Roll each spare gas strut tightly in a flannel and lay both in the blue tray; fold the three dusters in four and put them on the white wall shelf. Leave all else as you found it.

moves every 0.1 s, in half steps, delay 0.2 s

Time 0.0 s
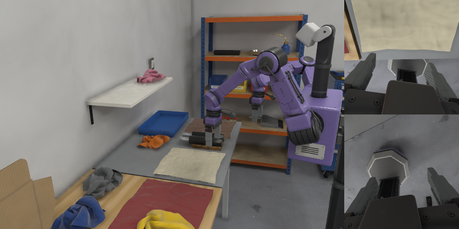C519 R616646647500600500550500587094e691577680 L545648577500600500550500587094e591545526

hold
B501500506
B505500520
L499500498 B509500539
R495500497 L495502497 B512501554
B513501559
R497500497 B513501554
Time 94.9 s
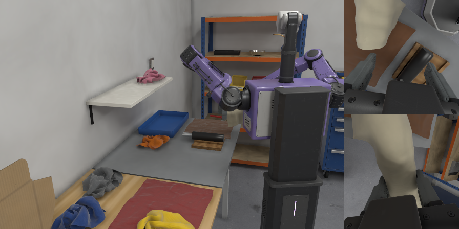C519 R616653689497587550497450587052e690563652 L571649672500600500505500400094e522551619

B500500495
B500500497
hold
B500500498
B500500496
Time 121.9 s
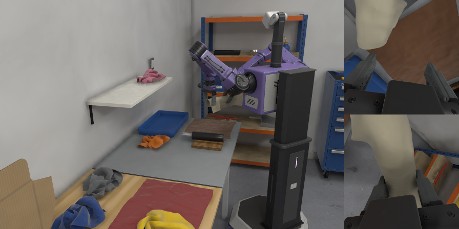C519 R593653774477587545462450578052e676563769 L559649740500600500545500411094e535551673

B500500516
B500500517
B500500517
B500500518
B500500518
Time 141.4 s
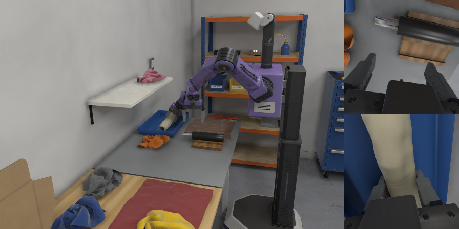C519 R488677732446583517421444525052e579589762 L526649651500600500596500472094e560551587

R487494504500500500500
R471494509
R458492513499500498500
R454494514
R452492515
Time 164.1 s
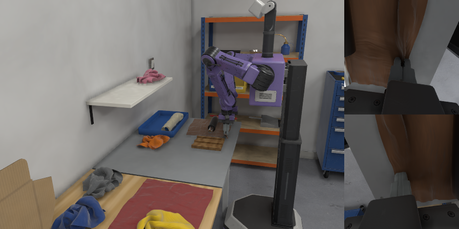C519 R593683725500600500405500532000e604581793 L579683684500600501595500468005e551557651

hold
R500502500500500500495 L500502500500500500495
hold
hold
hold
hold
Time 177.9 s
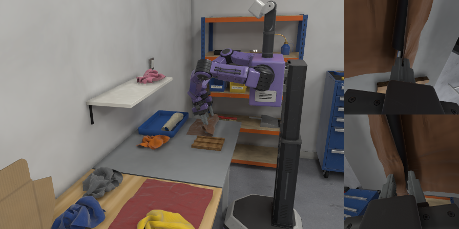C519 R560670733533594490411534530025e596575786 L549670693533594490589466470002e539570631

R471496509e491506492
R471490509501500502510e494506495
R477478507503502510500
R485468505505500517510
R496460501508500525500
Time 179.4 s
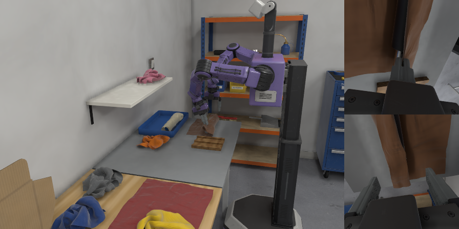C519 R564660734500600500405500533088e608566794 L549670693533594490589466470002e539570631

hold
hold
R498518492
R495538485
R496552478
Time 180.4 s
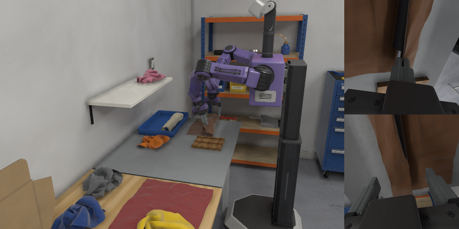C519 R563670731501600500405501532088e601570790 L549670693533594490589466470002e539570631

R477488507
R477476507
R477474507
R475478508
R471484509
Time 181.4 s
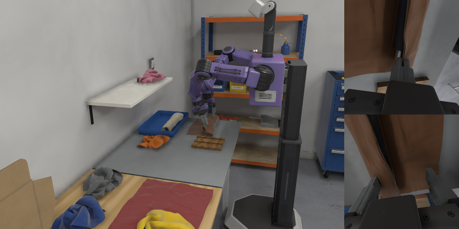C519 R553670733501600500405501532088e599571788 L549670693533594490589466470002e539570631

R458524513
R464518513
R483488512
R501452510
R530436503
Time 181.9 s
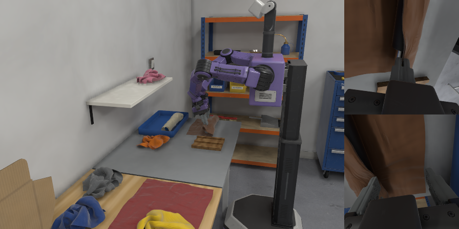C519 R544673736501600500405501532088e596575786 L549670693533594490589466470002e539570631

R558440499e545464530
R576450496
R577456493500500500500
R557470495
hold
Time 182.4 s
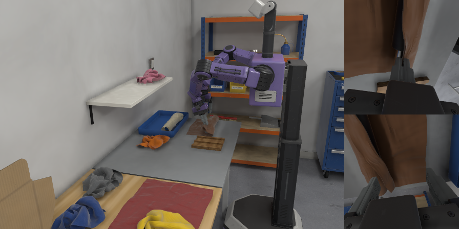C519 R550662737500600500405500532088e602568790 L549670693533594490589466470002e539570631

hold
R502500499
hold
hold
L502496499500500500528
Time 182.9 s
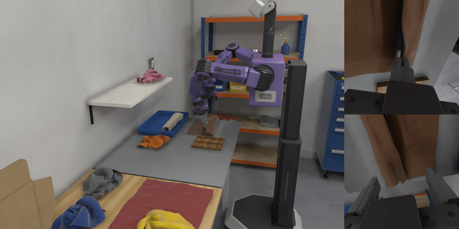C519 R558659736500600500405500532088e607566793 L549670693533594490589466470002e539570631

L502492499501500502540
L502490501503500510536
L501490504506500519527
L503492503508500525500
R502500499 L504492505508500527509e511458501
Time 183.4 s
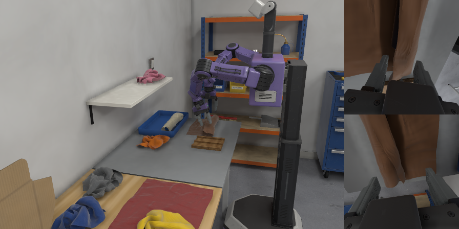C519 R558659736500600500405500532088e607566793 L549669693532594491589467470049e539568631

R500506494 L504498505509500529500e512462505
R498512488 L503504503509500529509
R497518484 L503508503509500529500
R499520482 L503512503508500527500
R500524487 L501522502506500519500
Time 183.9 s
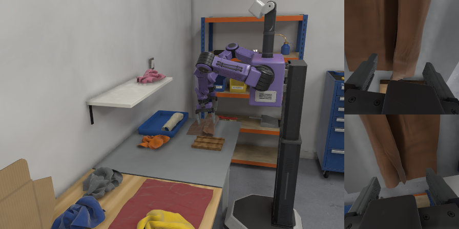C519 R558660736500600500405500532088e606566792 L550668694512599496594487468087e542560632

R500526494 L497530503
R499528498 L489520503
R498528501 L481500506
R494528502e494518500 L475486506
R490524503e494520500 L473480506
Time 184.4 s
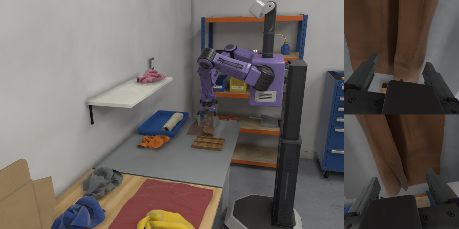C519 R557665733500600500405500532088e603568790 L549673695500600500595500468087e544557637

R485518505 L471484509
R477510507 L470490511
R466506510 L464496511
R458504513 L458502513
R452510515 L454510514e489532497
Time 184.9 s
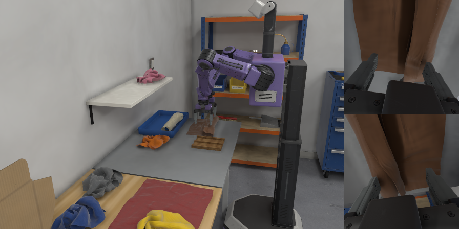C519 R555669734500600500405500532088e601571790 L544670697500600500595500468087e543558635

R454518514 L454518514e490536501
R460528512 L460528512
R469534509 L467534510
R477540507 L477540507
R483542505 L483540505
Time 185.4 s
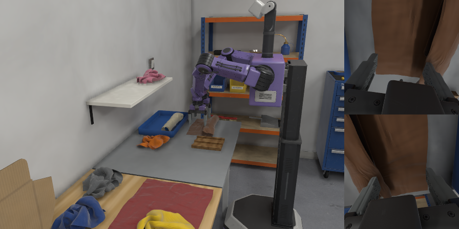C519 R546672737501600500405500532088e597574787 L535672700500600500595500468087e542564635

R485536505e489530493 L485538505
R483522505e494520495 L483522505
R485474505e502490501 L483474505
R490428503e514466510 L492428502
R512406498 L513408500
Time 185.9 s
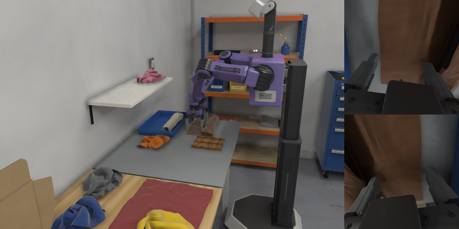C519 R542680738500600500405500532088e594579785 L530680701500600500595500468087e541570638

R538418495 L539418497
R555434494 L556432498e512446486
R563442493500500500506 L564442497500500500506
R581456492 L582456500
R597470487 L597470502
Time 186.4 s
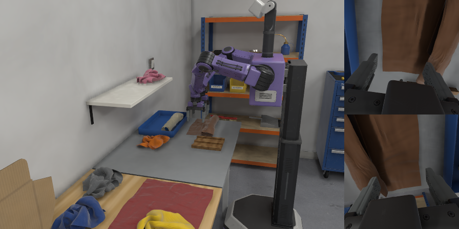C519 R545665738500600500405500532088e599571788 L534665701500600501595501468087e543559635

R579484491 L580484503
R546492494e520498511
hold
L500502500499500498500
L498502499
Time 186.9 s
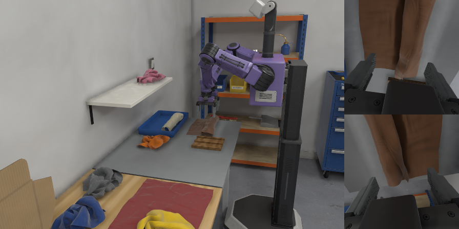C519 R561658736499600500405499533094e608565794 L550659701499600501595501468093e547551636

hold
hold
hold
hold
hold
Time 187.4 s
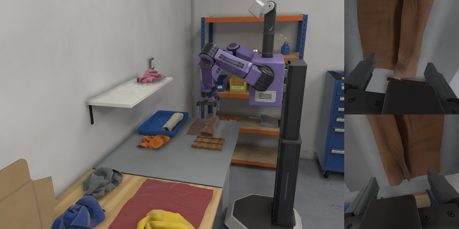C519 R561659736500600500405500532094e609566794 L550659701500600500595500468093e547551636

hold
R489524526500500500494 L495500483
R480544550 L489500464e492496467
R478560551 L484500448e490494453
R480556531 L483500444
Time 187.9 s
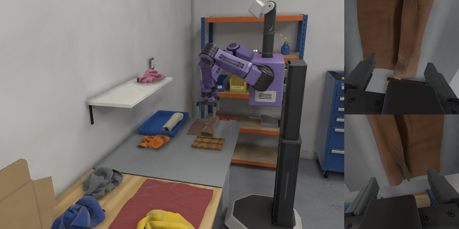C519 R560659737500600500405500532093e609566794 L550659701500600500595500468093e547551636

R474540516 L483500443
R464524511 L483500443
R458518513 L484500440
R456520513e478518488 L484500442
R462526512e480522489 L483500443
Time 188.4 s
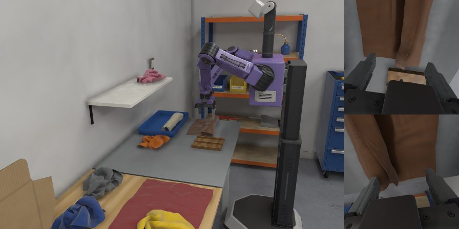C519 R555669744500600500405500532088e607572794 L546659690500600501595500468093e545549626

R467532510 L483500444
R477536507 L483500444
R482536501 L484500446e501500449
R482526476 L490496461
R478516448 L494494479
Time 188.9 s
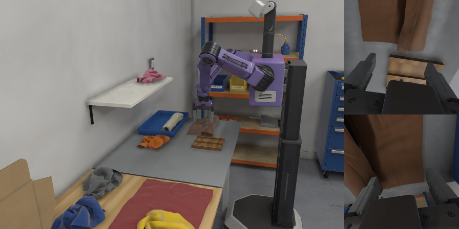C519 R547675747500600500405500532088e602576791 L542659678500600501595500468093e545547615

R474504427e452508458 L498492492
R473500418 L499492498
R475500418 L500492500
R475500418 L500492500
R475500418e453508443 L500490500
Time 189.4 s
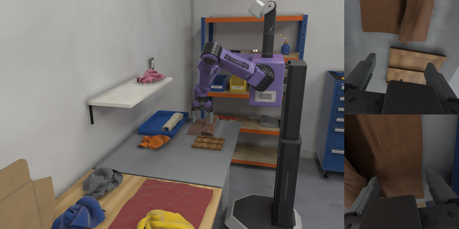C519 R542679737500600500405500532088e594578785 L541658673500600500595500468093e546547610

R474498416e458508444 L499490496
R475500418e462512445 L492490475
R475500418e464514442 L485490450
R475500418 L480492429
R474498416 L478492419
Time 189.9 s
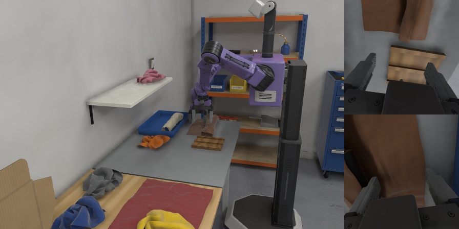C519 R537679719500600500405500533088e584580773 L541656672500600500595500468093e546546609

R474500416 L477492417e521504416
R475498418 L475492418e524508415
R475500418 L476492420e529512416
R474500422 L477492423
R470498449 L485494450
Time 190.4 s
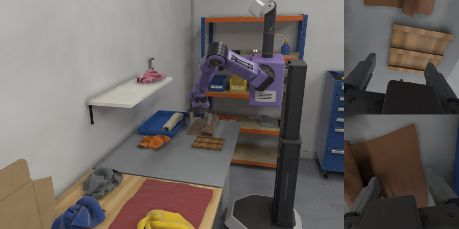C519 R531679702500600500405500532088e577582759 L536654656500600501595500468093e550546592

R465486481 L496496480
R479454513e501480510 L503498510
R504422534e511454545 L509500529
R537412560 L517504557
R563424577 L527508584
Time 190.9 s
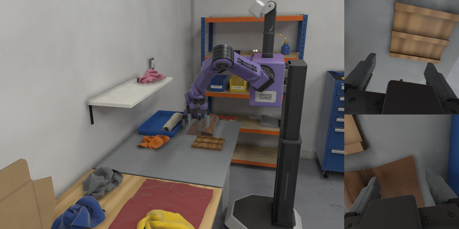C519 R526676692500600500405500532088e574584749 L533653646500600501595500468093e554547583

R580440591e553436607 L533510603e464494603
R584450598499500498503e564446608 L534512613e468500608
R583466600e571462602 L535512617e472504609
R580482599e573476595 L535510615e481506610
R578494598e577486588 L537510614e487510608
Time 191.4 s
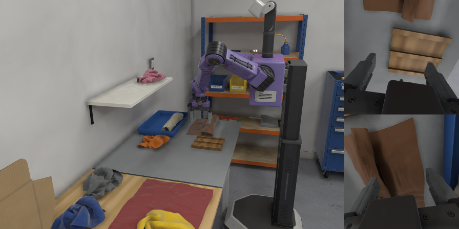C519 R537661708499600500405499532091e583570769 L538655663500600500595500468093e548545600

R575498596501500498503e582492584 L537508614e495514606
R576500598e589498580 L537508614e500518604
R572502593e591502573 L533508609e504520595
R551502566 L525506576
R529502535 L512504540
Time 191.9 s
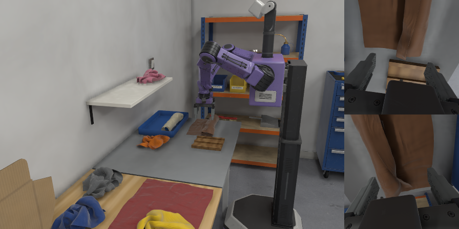C519 R553659728500600500405500532094e600567788 L545657687500600500595500468093e546547623

L503500511
L498500499
hold
hold
hold
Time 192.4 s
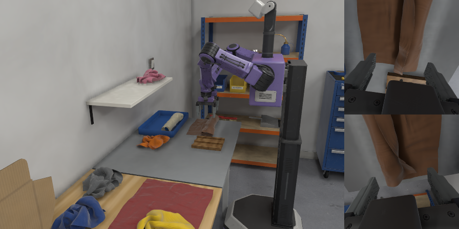C519 R559659737500600500405500532094e608567794 L549658697500600500595500468093e546549632

hold
R501500502
hold
hold
hold
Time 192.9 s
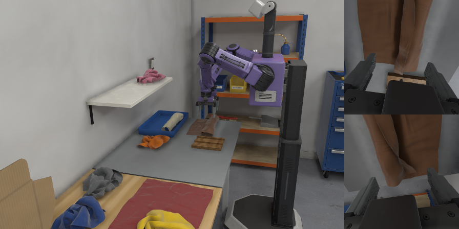C519 R559659737500600500405500532094e608567794 L548658697500600500595500468093e546549632

R512520498
R526542496500498500500
R536558493500496500500
R538562493e497530505
R527554494e494530502
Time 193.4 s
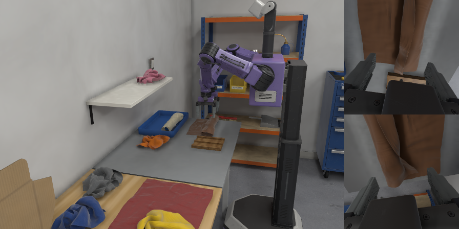C519 R561662737500600500405500532094e608568794 L548657697500600500595500468093e546549632

R514546498e494526502
R504540499
R500536500
R500536500
R500534500
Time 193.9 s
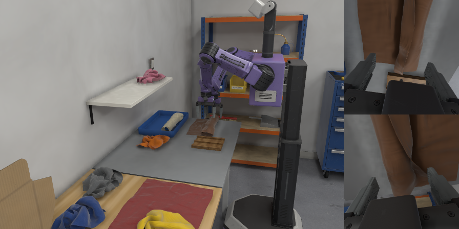C519 R566673736500600500405500531094e607574794 L548657697500600500595500468093e546549632

R502524499
hold
hold
R500500500500498500491
hold
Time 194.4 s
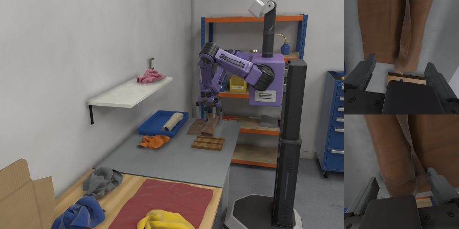C519 R566679736500600500405500531094e605577793 L548658697500600500595500468093e546549632

R500500500
hold
hold
hold
hold
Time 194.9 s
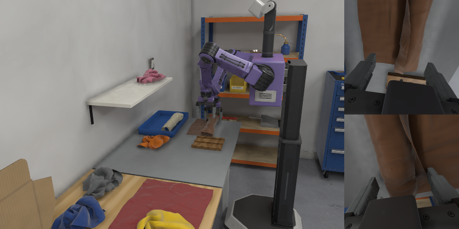C519 R566679736500600500405500530094e605577793 L548658697500600500595500468093e546549632

R500500500500500500491
hold
R500500500500500500491
hold
R500500500500500500491
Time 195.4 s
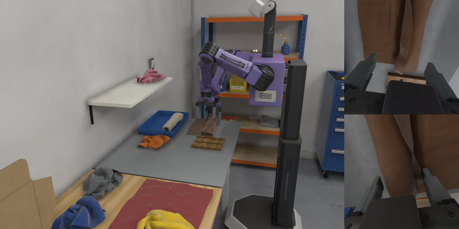C519 R566679736500600500405500530067e605577793 L548658697500600500595500468093e546549632

hold
R499500498500500500491
hold
R500500500500502500491
hold
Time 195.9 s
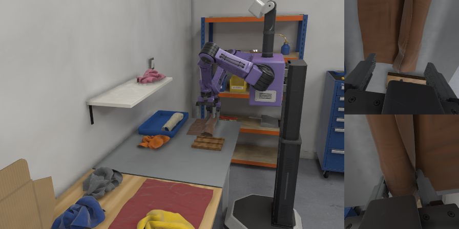C519 R566679736501600500405501530053e605577793 L548657697500600500595500468093e546549632

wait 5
R498498499
R497498497
R497500497501500502500
hold
hold
hold
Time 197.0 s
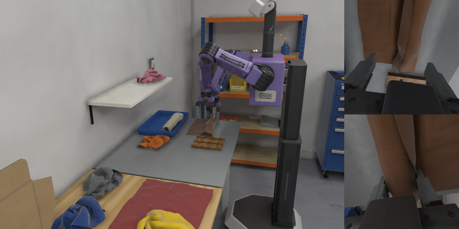C519 R566679736501600500405501530052e604577793 L548658697500600500595500468093e546549632

R498500501495500485500
R494500502491500471500e487510491
R492500502488500460500
R492498502487500458500
R492498502487502458500
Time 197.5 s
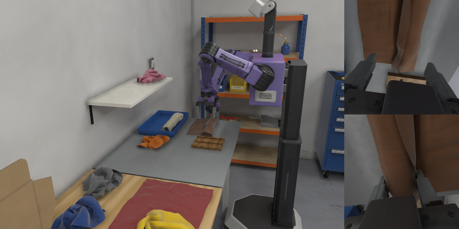C519 R565679736507600498405507530052e603577792 L548657697500600500595500468093e546549632

R492496502487502458500
R492496502487502456500
R492494502487500456500
R490492501485500457500
R490492501486500460500
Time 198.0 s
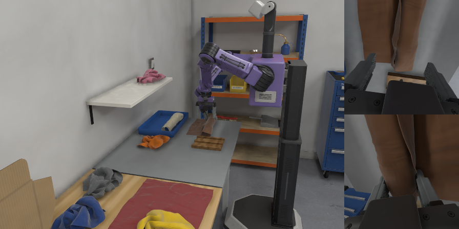C519 R564679736537592489412539528052e597581787 L548657697500600500595500468093e546550631

R494492500489500472500
hold
hold
hold
hold
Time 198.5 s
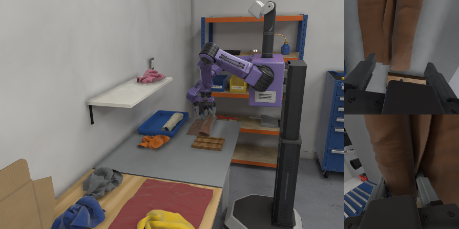C519 R562678737558579482425561524052e590586780 L548658697500600500595500468093e546550631

hold
R500498500
R500498500501500502500 L502500499
R504500499503500511500e513492515 L505504503499500498500
R506500498508500525500 L508510506
R508502498510500534500 L511514509499498496500
R508502498512500538500e534472536 L514516510499498496500
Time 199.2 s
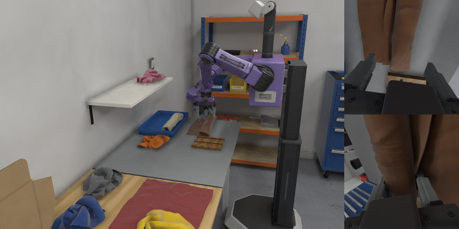C519 R562678737557580482424560525052e590585781 L548658697500600500595500468093e546550632

R508502498512500538500e533476532 L514516510498498494500
R507500496512500538500e535478531 L512516511
R507500496512500538500 L511516509498500494500
R507500496512500538500 L511518509
R508500498512500538500 L511516509499498496500
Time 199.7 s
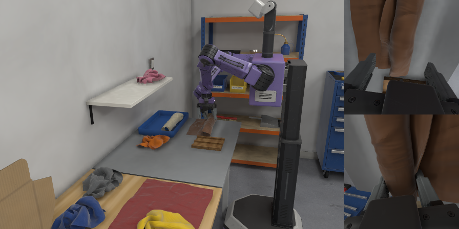C519 R564679736534593489411536528052e597580788 L551661699503600499595497469093e545552635

R508500498512500538500 L511516509499498496500
R508498498512500538500 L512516511498498494500
R505498496511500536500e518494511 L511516509
R503498497508500527500 L509510508499500496500
hold
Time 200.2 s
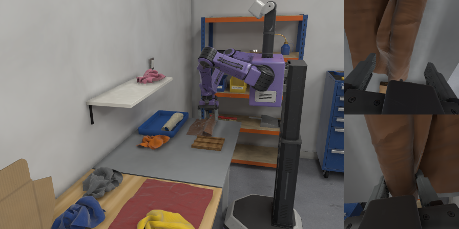C519 R565679736507600498405507530052e603575792 L553665701507600498595493470093e545556638

hold
hold
hold
hold
hold
